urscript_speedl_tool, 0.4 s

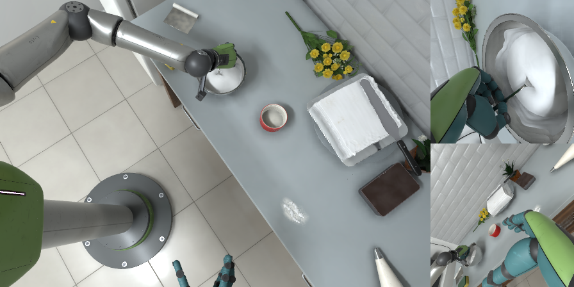R -37 688 -109, -9 15 98, 97 23 6, 96, tips 15 -12 123, 21 106 124, 4 106 125, -13 107 122, -28 104 102. L 1 896 524, -21 72 66, -97 -22 -7, 0, tips 18 -38 107, 19 -55 107, 7 -44 67, -11 -41 106, -21 -41 54. Camera 969, -1 97 23, 100 2 0

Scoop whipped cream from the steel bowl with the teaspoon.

speedl(in_tool([0.000, 0.000, 0.000, 0.00, 0.00, 0.00]), a=5) # right
rq_move(0) # right
set_thumb([0.000, 0.000, 0.000]) # right
set_index([0.000, 0.000, 0.000]) # right
set_middle([0.000, 0.000, 0.000]) # right
set_ring([0.000, 0.000, 0.000]) # right
set_little([0.000, 0.000, 0.000]) # right
speedl(in_tool([0.012, 0.001, -0.008, 0.06, 0.56, 0.12]), a=5) # left
rq_move(255) # left
set_thumb([0.000, 0.000, 0.000]) # left
set_index([0.000, 0.000, 0.000]) # left
set_middle([0.000, 0.000, 0.000]) # left
set_ring([0.000, 0.000, 0.000]) # left
set_little([0.000, 0.000, 0.000]) # left
